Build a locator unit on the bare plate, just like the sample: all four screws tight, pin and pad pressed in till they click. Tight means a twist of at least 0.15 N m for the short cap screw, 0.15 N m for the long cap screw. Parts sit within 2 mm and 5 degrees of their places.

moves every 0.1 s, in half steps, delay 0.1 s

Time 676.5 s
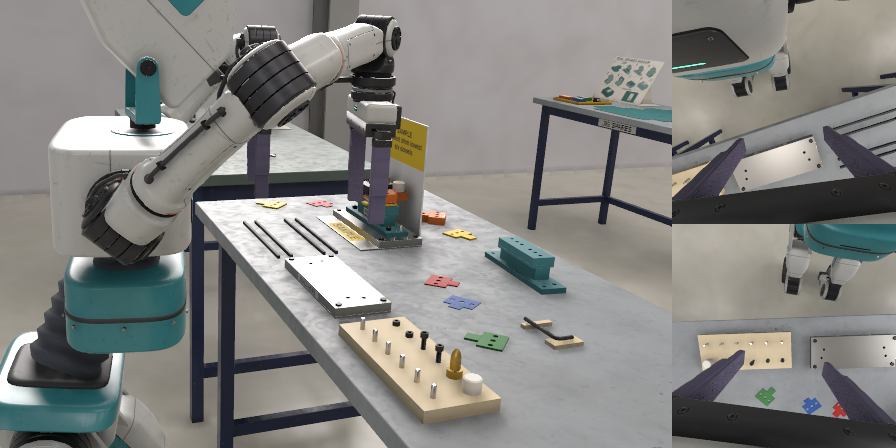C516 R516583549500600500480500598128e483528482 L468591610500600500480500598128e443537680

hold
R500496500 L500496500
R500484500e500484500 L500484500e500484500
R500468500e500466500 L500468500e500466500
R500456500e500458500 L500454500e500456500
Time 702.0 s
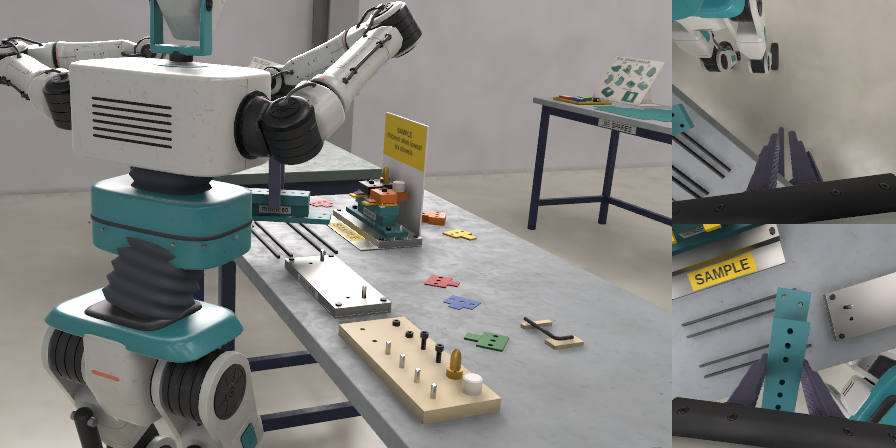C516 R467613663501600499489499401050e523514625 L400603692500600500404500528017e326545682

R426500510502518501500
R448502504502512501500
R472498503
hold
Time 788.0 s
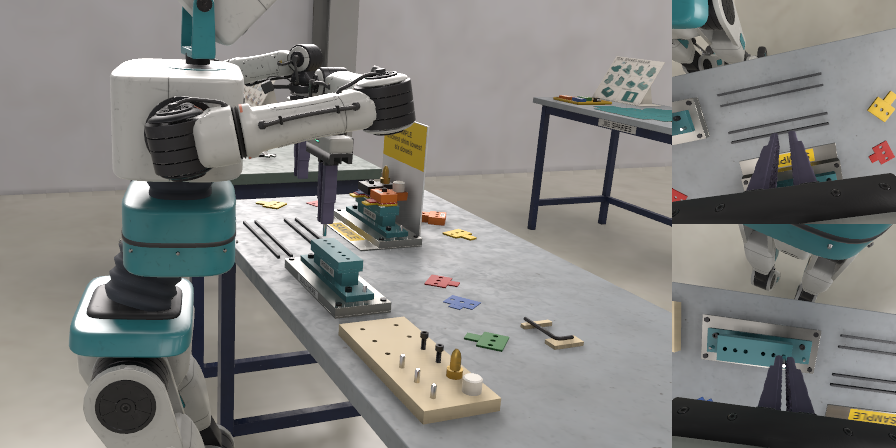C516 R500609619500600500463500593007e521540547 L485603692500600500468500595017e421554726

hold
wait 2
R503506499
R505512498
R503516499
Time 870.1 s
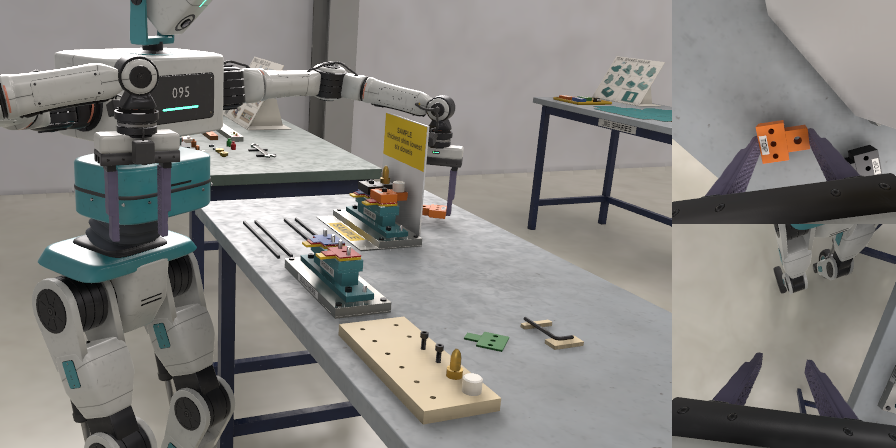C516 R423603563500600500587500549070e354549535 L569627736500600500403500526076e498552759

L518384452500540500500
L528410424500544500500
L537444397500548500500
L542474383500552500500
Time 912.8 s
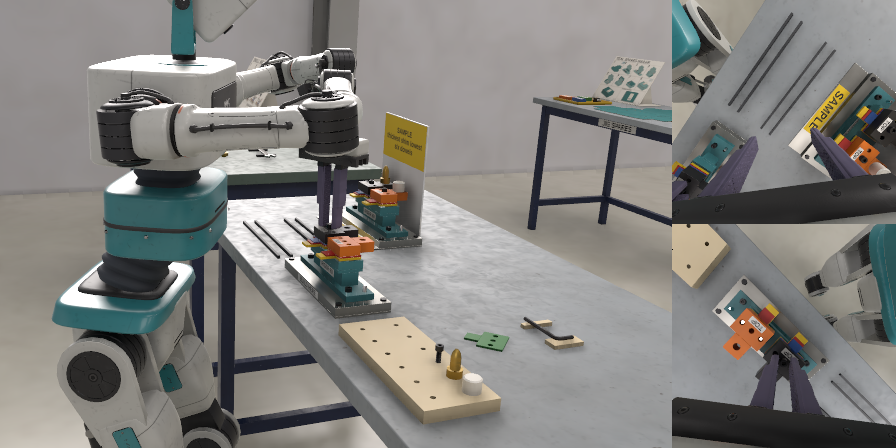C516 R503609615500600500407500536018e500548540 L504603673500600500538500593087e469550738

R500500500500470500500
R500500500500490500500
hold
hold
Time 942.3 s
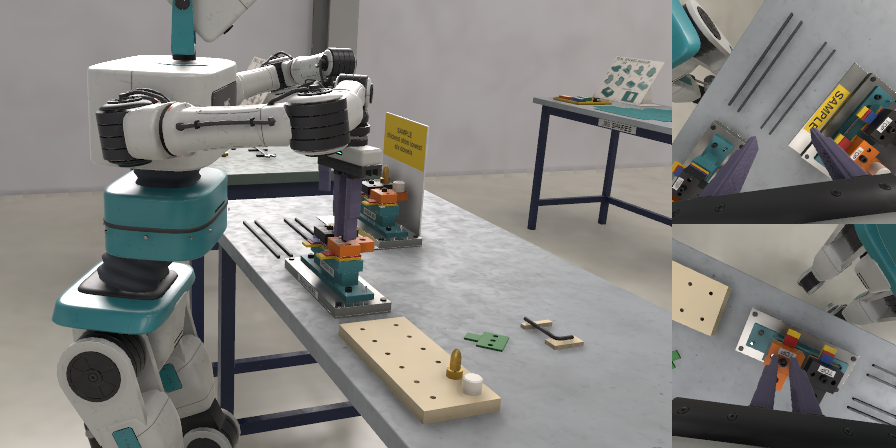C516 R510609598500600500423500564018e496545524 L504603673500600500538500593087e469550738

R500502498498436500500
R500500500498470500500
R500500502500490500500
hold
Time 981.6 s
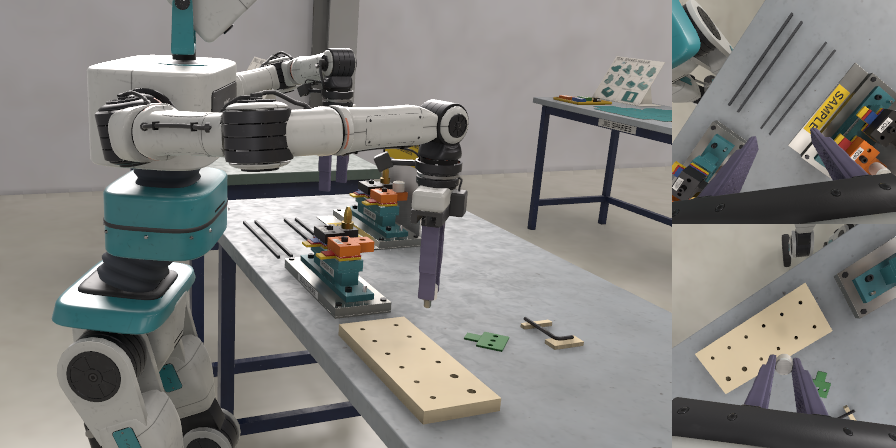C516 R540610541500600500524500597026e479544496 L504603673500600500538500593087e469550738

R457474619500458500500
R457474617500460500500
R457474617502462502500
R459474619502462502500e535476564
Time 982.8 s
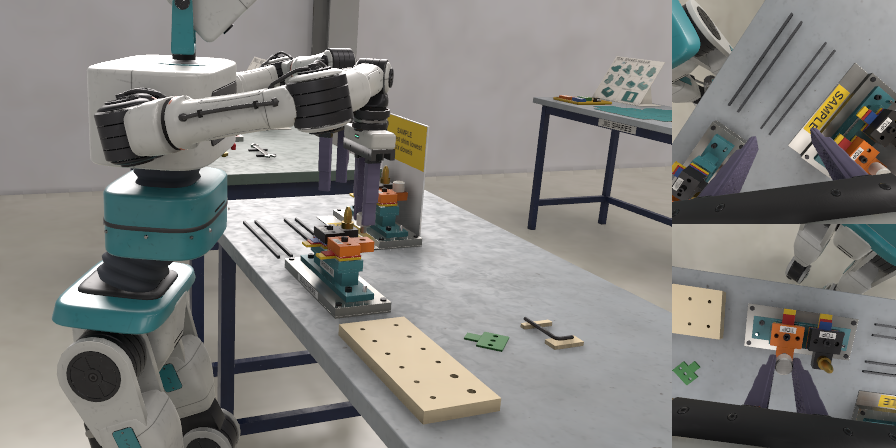C516 R519603602500600500463500593026e497538530 L504603673500600500538500593087e469550738

hold
R500508498
R500514498
R500516500
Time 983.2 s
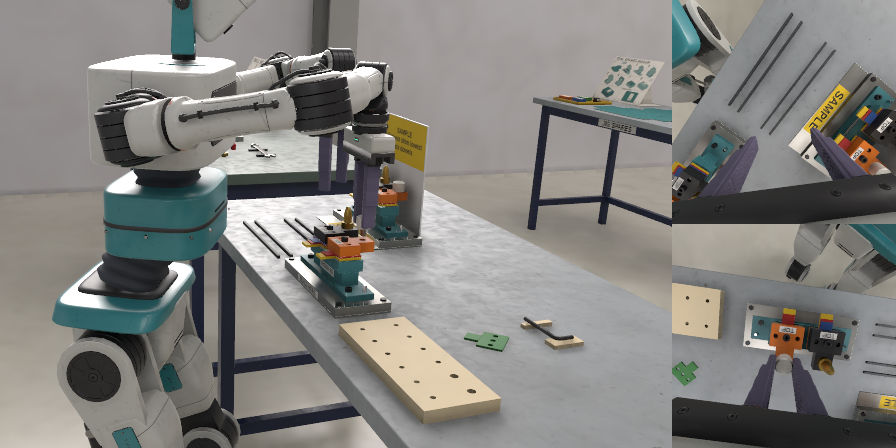C516 R519605601500600500463500593026e497539529 L504603673500600500538500593087e469550738

R500514500
R498508500
hold
R500500500
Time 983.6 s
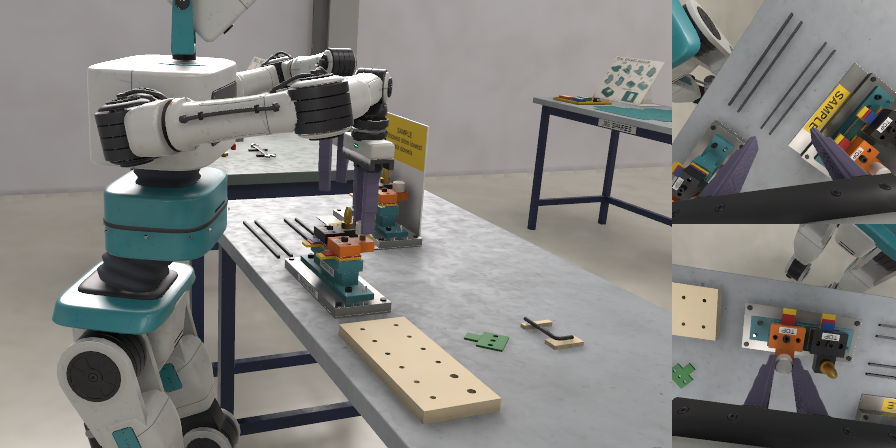C516 R518607602500600500463500593026e497540529 L504603673500600500538500593087e469550738

hold
R500502500
R500510500
R500518500
R500520500
R500520500
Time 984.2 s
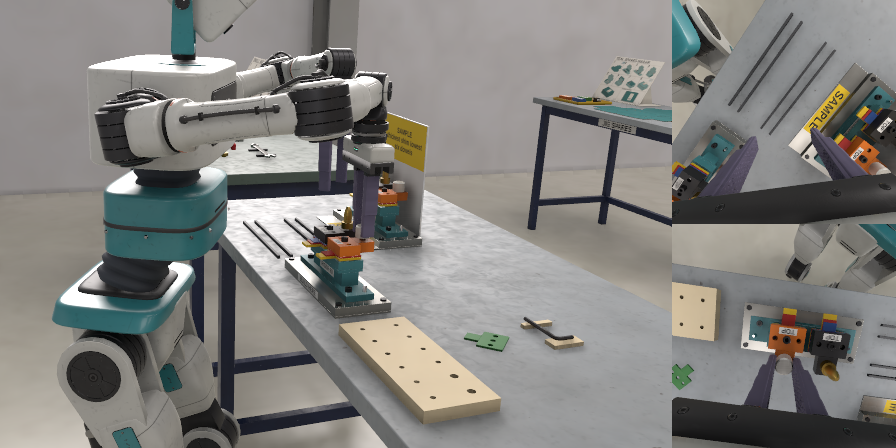C516 R518610601500600500463500593026e497541529 L504603673500600500538500593087e469550738

R500516500
hold
hold
hold
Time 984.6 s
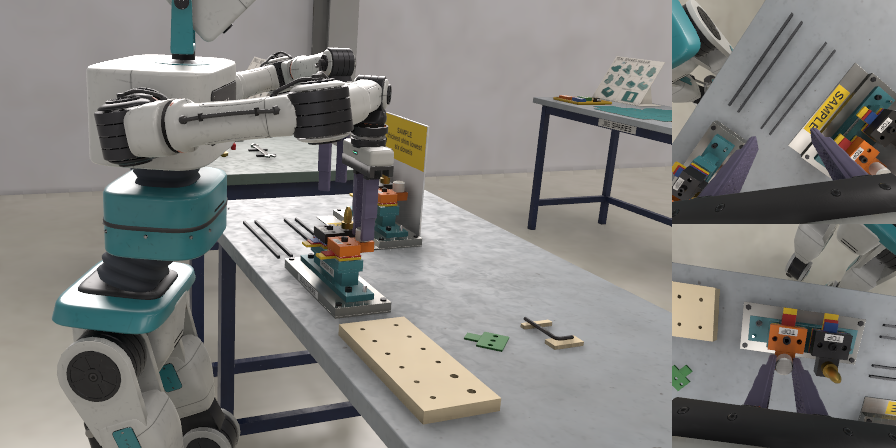C516 R519610601501600500463500593026e497541529 L504603673500600500538500593087e469550738

R500506500
R500498500
R500496500
hold
hold
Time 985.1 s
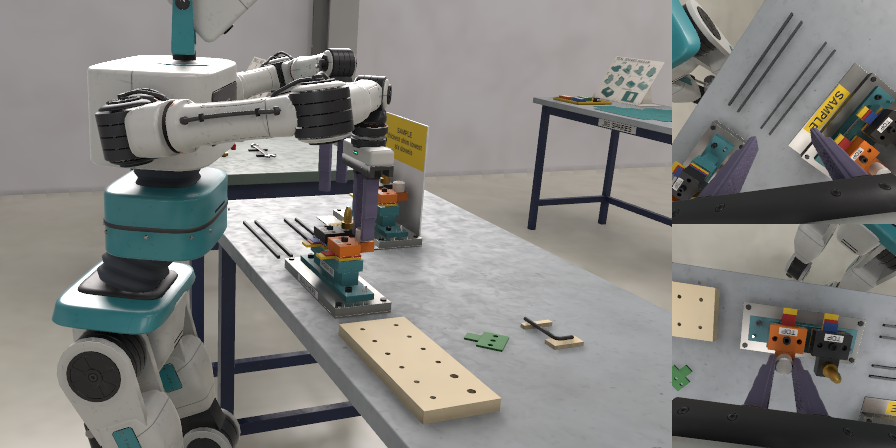C516 R519610601500600500463500593026e497541529 L504603673500600500538500593087e469550738

R500496500500500500516
hold
hold
hold
hold
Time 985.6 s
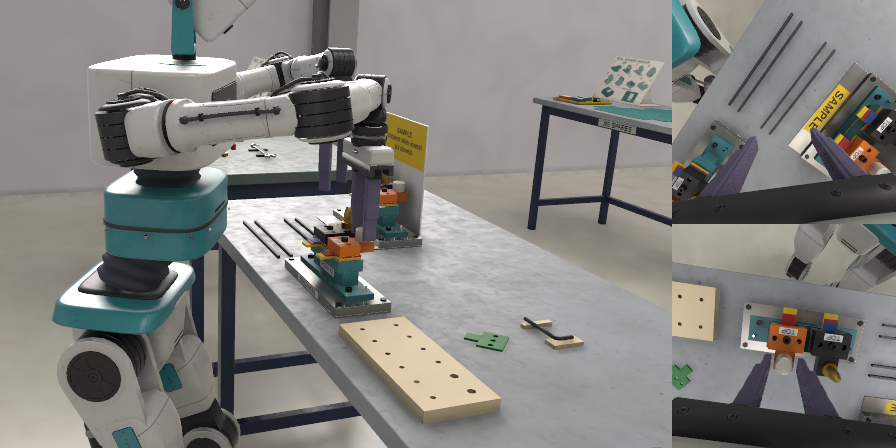C516 R519609601501600500463500593042e497541529 L504603673500600500538500593087e469550738

hold
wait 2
R498484498
R497454493500502500500e492470497
R487448464500510500500
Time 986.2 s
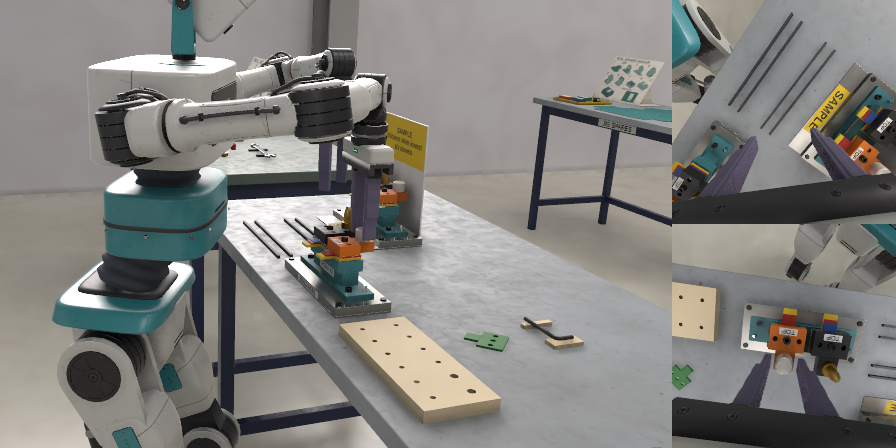C516 R518607601500600500463500593042e497538529 L504603673500600500538500593087e469550738

R469468419500522502500
R459488389500532502500
R457498381500538500500
R454500382500542500500e429502391
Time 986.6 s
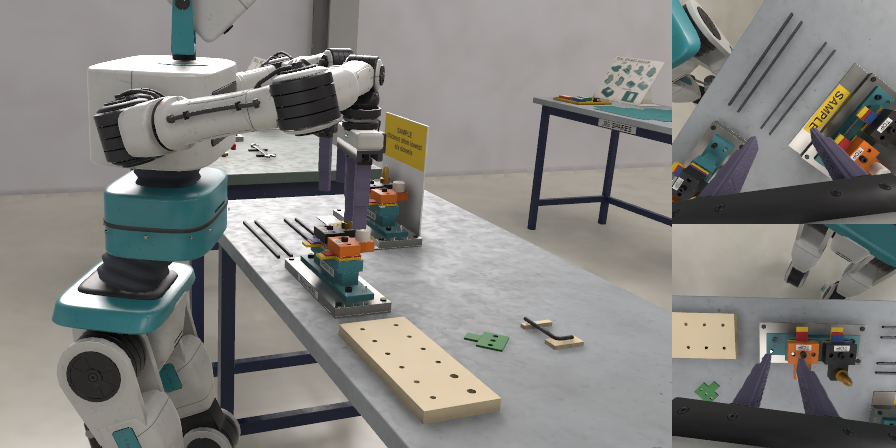C516 R512600582501600500481500598042e486537507 L504603673500600500538500593087e469550738

R454500382500546502500e418504397
R455500380498548502500e410510406
R455502380498546502500e401520413
R457504389499540504500e401526427
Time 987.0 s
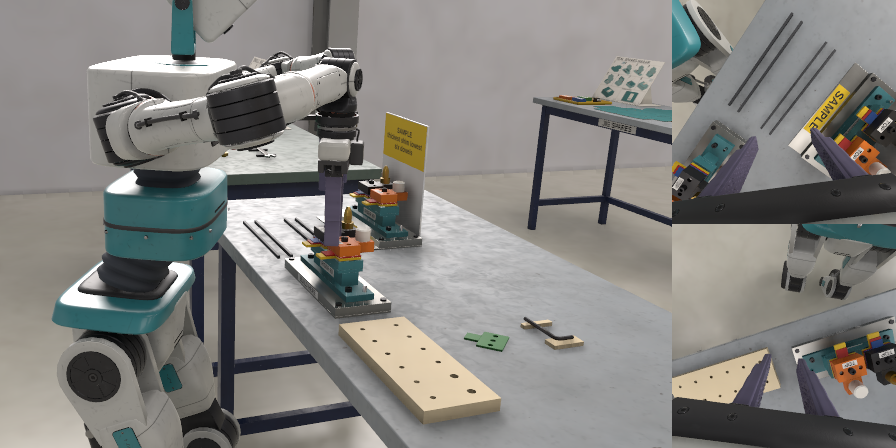C516 R501600556501600500516499599042e466539486 L504603673500600500538500593087e469550738

R464504402499532504500e409526444
R471508421498522502500e425522461
R478514442498514502500
R487514464498508502500
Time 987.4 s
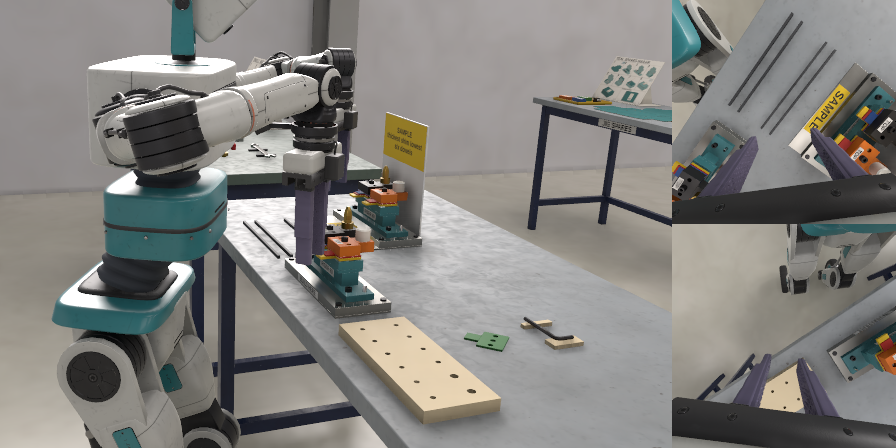C516 R494601537500600501537499593042e448545476 L504603673500600500538500593087e469550738

R494508483
hold
hold
hold
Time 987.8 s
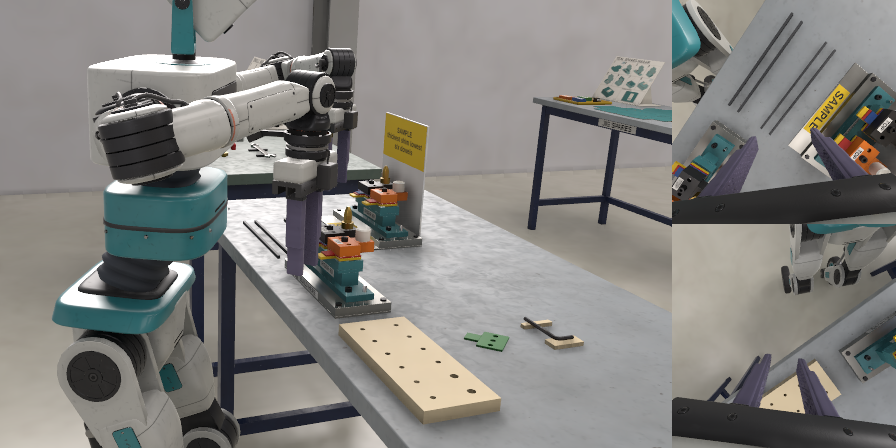C516 R493603533500600500539500592042e446546475 L504603673500600500538500593087e469550738

hold
hold
hold
hold
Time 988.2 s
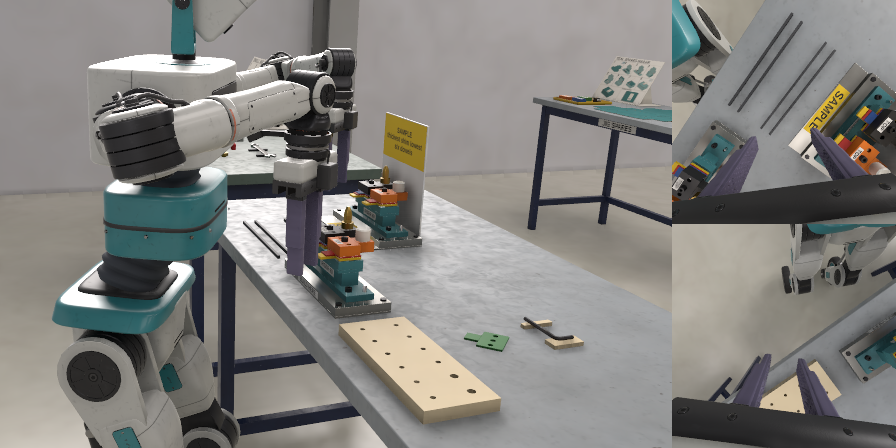C516 R493603533500600500539500592042e446546475 L504603673500600500538500593087e469550738

hold
hold
hold
hold
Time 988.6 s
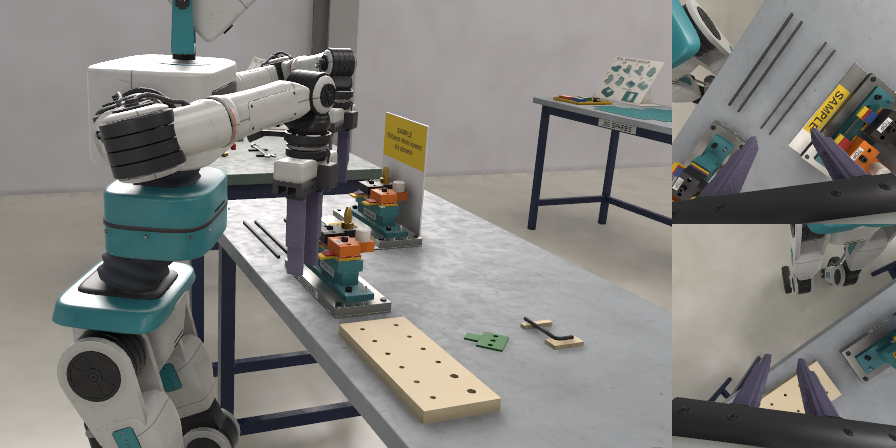C516 R493603533500600500539500592042e446546475 L504603673500600500538500593087e469550738

done
